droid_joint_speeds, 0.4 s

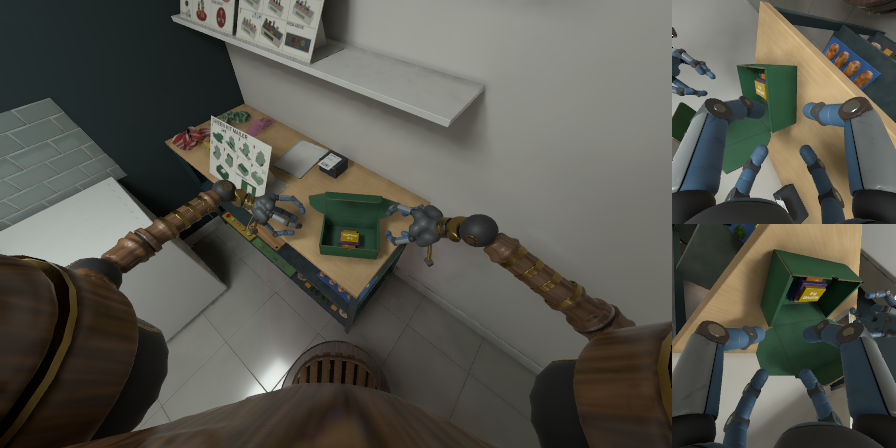R joints 86 59 -109 133 49 -52 -5, 585 -176 203, 52 50 -69, 33 63 71, 80, tips 0 -50 179, 49 0 179, 0 49 179, -50 0 179. L joints 71 59 -101 90 115 -64 -42, 625 216 114, 0 -83 -56, -67 41 -61, 80, tips 0 50 179, 49 0 179, 0 -49 179, -50 0 179. Torso joints 508. Base. Head 5 55. Camera 106 6 862, 57 5 -82, 9 -100 0

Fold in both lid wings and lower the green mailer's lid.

[-0.16, -0.07, 0.38, -0.85, 1.50, -0.02, -1.43, 0.59, 0.000, 0.000, 0.000, 0.000, 0.000, 0.000, 0.000, 0.000, 0.000, 0.000, 0.000, 0.000, -0.11, 0.08, 0.15, -0.02, -0.11, 0.11, -0.22, 0.59, 0.000, 0.000, 0.000, 0.000, 0.000, 0.000, 0.000, 0.000, 0.000, 0.000, 0.000, 0.000, -0.001, 0.000, 0.000, 0.000, 0.00, 0.00]
